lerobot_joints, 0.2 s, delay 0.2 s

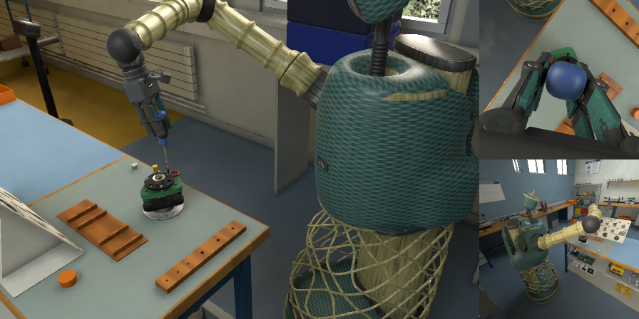R joints 131 41 65 103 -44 -88 -88, 648 -133 259, -22 18 -96, 63 77 0, 30. Torso joints 509. Base. Camera 791 950 805, -28 -80 -53, -94 35 -3
{"j1.pos": 131.5, "j2.pos": 41.5, "j3.pos": 64.8, "j4.pos": 102.5, "j5.pos": -43.6, "j6.pos": -87.6, "j7.pos": -87.6, "grip.pos": 27, "t1.pos": 509.1, "forward.pos": 0.0, "left.pos": 0.0, "turn_left.pos": 0.0}

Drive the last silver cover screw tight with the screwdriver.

{"j1.pos": 139.3, "j2.pos": 44.9, "j3.pos": 57.1, "j4.pos": 109.7, "j5.pos": -45.4, "j6.pos": -73.1, "j7.pos": -46.4, "grip.pos": 0, "t1.pos": 510.3, "forward.pos": 0.1, "left.pos": 0.0, "turn_left.pos": 0.0}
